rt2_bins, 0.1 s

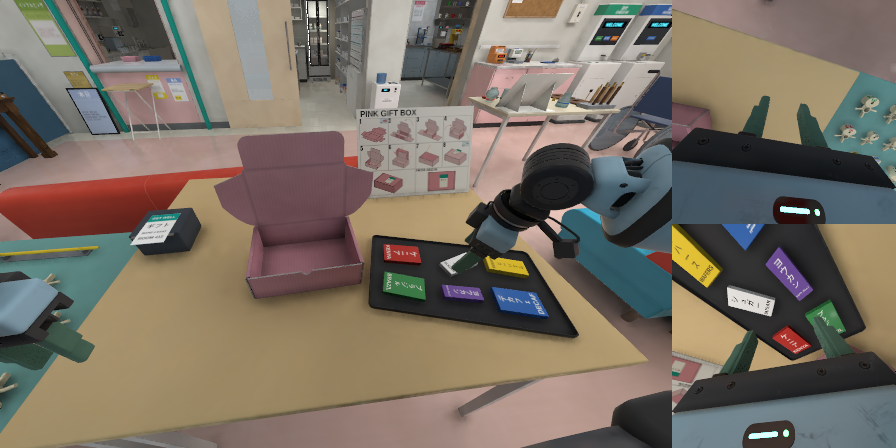R 483 -335 896, 22 9 -97, -68 73 -8, 78. L 380 318 939, 0 -1 -100, 0 100 -1, 40. Base. Head -9 41. Camera 218 -14 1252, 74 -12 -66, -16 -99 0

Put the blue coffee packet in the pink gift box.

0 120 113 126 125 134 141 73 128 128 128 128 128 128 163 128 128 128 128 128
